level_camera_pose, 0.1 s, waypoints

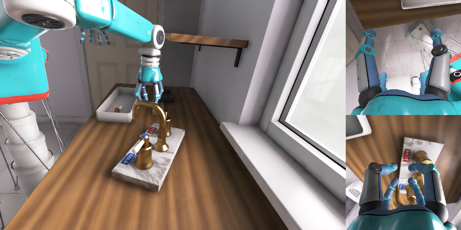R -66 228 571, 1 100 0, 60 -1 -80, 36, tips 0 -26 122, 23 0 121, 0 24 121, -24 0 121. L -425 81 1017, 0 100 0, 67 0 -74, 126, tips 0 73 123, 73 0 123, 0 -73 123, -73 0 123. Base. Camera 379, 4 44 90, 100 -9 0
R483557393501600500560499420036t500500500i500500500m500500500r500500500 L394520504500600500567500426126t500500500i500500500m500500500r500500500 B500500500

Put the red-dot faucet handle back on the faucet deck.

R477559397500600500576500435049t500495501i508500502m500507503r493500503 B499500500
